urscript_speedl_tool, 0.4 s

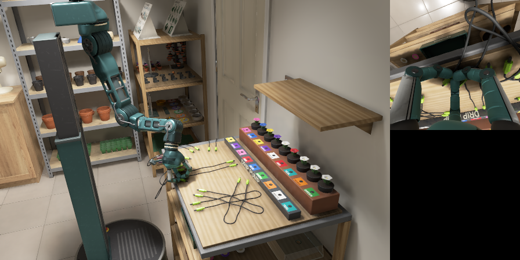R -106 793 1176, 22 97 8, 51 -18 84, 3, tips 0 -14 137, 4 2 136, -10 6 136. Base. Camera 808, -2 43 90, 100 5 0

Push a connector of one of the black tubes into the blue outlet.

speedl(in_tool([-0.001, 0.002, -0.010, 0.00, 0.00, 0.00]), a=5)
rq_move(255)
set_thumb([0.000, 0.003, 0.000])
set_index([-0.001, -0.003, -0.001])
set_middle([0.000, 0.000, 0.000])
set_base([0.000, 0.000, 0.000])
